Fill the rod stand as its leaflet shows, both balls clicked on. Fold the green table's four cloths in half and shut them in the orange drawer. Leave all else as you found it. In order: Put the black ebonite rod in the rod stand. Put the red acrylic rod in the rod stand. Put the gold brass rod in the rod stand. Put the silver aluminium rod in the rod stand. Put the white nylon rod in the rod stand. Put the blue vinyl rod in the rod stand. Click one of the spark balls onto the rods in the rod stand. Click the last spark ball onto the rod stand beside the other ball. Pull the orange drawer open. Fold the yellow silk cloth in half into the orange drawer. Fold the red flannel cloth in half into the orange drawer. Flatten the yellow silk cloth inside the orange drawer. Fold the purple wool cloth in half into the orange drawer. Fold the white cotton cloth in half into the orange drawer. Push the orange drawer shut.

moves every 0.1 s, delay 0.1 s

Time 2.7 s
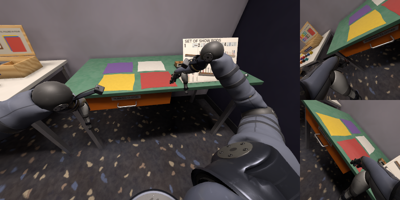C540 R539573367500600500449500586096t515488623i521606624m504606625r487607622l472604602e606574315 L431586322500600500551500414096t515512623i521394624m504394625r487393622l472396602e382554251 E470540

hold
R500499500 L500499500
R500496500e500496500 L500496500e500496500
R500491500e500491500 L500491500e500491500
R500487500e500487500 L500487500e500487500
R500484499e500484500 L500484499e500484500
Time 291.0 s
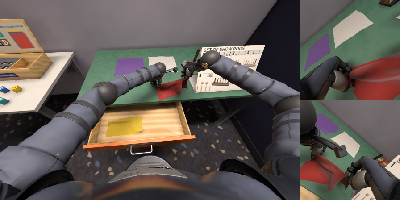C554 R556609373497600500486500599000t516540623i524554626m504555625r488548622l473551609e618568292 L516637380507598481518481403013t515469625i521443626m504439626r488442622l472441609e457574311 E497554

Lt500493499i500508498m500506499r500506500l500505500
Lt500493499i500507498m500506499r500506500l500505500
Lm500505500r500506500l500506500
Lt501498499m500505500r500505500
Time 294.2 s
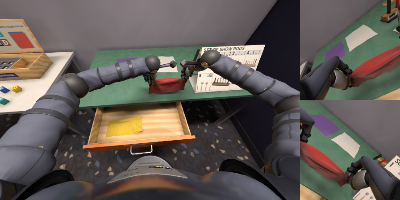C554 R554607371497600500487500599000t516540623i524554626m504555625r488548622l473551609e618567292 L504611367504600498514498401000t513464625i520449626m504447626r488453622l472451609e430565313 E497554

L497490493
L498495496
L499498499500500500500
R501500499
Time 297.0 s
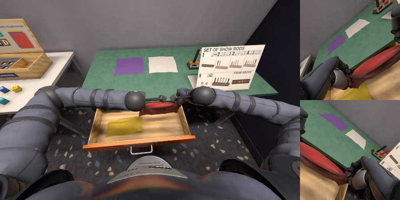C554 R541620330497600500491500600000t516540623i524554626m504555625r488548622l473551609e623574282 L490621325503600500509500400000t513464625i520449626m504448626r488453622l472451609e410574304 E497554

R501526469 L501525470
R502526470 L502526470
R503527470 L503526470e508519495
R503527470 L502526472
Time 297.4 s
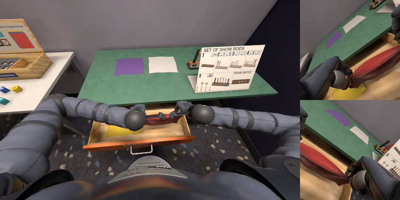C554 R541631317497600500491500600000t516540623i524554626m504555625r488548622l473551609e625579276 L491631312503600500509500400000t513464625i520449626m504448626r488453622l472451609e411583301 E497554

R502526473 L502526474
R502525477 L502525477
R502521483 L501520483
R501516488e500504496 L501515488
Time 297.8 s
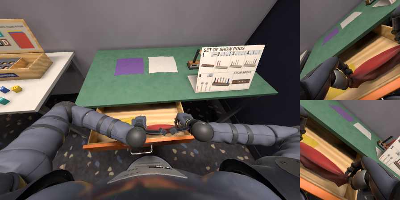C554 R542642305497600500491500600000t516540623i524554626m504555625r488548622l473551609e626583270 L492642301503600500509500400000t513464625i520449626m504448626r488453622l472451609e415591298 E497554

R501509494 L500509494
R500503498
hold
hold
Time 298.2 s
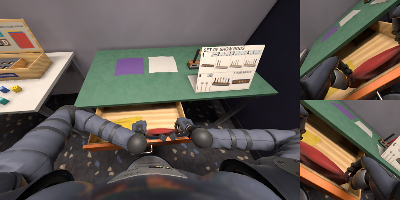C554 R542646302497600500491500600000t516540623i524554626m504555625r488548622l473551609e626584268 L492646298503600500509500400000t513464625i520449626m504448626r488453622l472451609e416594296 E497554

hold
hold
hold
hold
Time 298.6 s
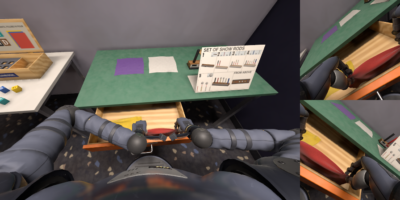C554 R542646302497600499491500600000t516540623i524554626m504555625r488548622l473551609e626584268 L492646298503600500509500400000t513464625i520449626m504448626r488453622l472451609e416594296 E497554

hold
hold
hold
hold
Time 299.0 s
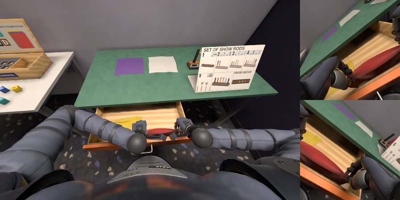C554 R542646302497600499491500600000t516540623i524554626m504555625r488548622l473551609e626584269 L492646298503600500509500400000t513464625i520449626m504448626r488453622l472451609e416594296 E497554

hold
R500503505 L499503505
R500506511 L499506511e496494502
R499509517499500500500 L498509516499501500500
R499511519 L498511519
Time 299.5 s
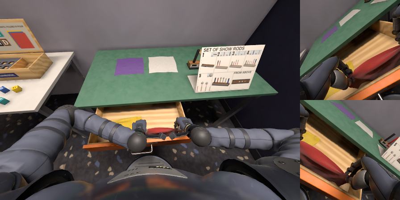C554 R542648304497600499491500600000t516540623i524554626m504555625r488548622l473551609e625585269 L492648300503600500509500400000t513464625i520449626m504448626r488453622l472451609e415593297 E497554

R498513520498500500500 L498513520498500500500
R499513519 L498513519
R499514519499500499500 L498514519498500500500
R499515519499500499500 L498515519e497497501
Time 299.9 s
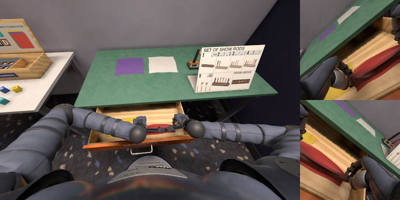C554 R542653312497600497491503600000t516540623i524554626m504555625r488548622l473551609e623586272 L491653308503600498509498400000t513464625i520449626m504448626r488453622l472451609e413591297 E497554

R499515518498500500500 L498515519498500499500e498496502
R499515518498500500500 L498515518
R499516518498500500500 L498515518498500500500
R499515519498500500500 L498515518498500500500
